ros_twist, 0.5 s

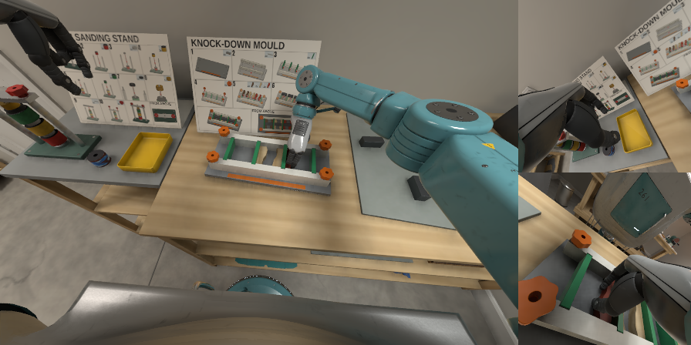R 514 -83 859, 0 0 -100, -95 31 0, 11, tips 16 28 124, 16 65 126, 6 43 74. L 466 362 1125, 1 0 -100, -97 -25 -1, 26, tips 15 -18 124, 15 -76 125, 6 -43 74. Base. Camera 164 5 1290, 57 4 -82, 7 -100 0

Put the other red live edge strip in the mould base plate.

right_twist: {linear: {x: -0.001, y: -0.006, z: 0.066}, angular: {x: 0.00, y: 0.00, z: 0.00}}
right_gripper: {position: 0.011}
right_thumb: {thumb_x: 0.000, thumb_y: 0.000, thumb_z: 0.000}
right_index: {index_x: -0.002, index_y: 0.000, index_z: -0.002}
right_middle: {middle_x: 0.000, middle_y: 0.000, middle_z: 0.000}
left_twist: {linear: {x: 0.000, y: 0.000, z: 0.000}, angular: {x: 0.00, y: 0.00, z: 0.00}}
left_gripper: {position: 0.026}
left_thumb: {thumb_x: 0.000, thumb_y: 0.000, thumb_z: 0.000}
left_index: {index_x: 0.000, index_y: 0.000, index_z: 0.000}
left_middle: {middle_x: 0.000, middle_y: 0.000, middle_z: 0.000}
cmd_vel: {linear: {x: 0.000, y: 0.000}, angular: {z: 0.000}}
